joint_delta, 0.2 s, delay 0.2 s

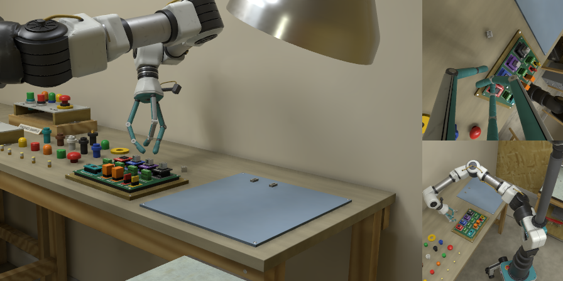R joints 116 54 -128 79 -69 98 53, 474 -379 53, -45 -5 -89, -74 58 34, 38, tips 0 -20 199, -32 -19 172, -17 10 199. Torso joints 282. Base. Camera -1044 -474 418, 97 -5 -22, -4 -100 2

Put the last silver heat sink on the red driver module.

R436451459295498580500502t500500500i498499495m500500500 B500500500
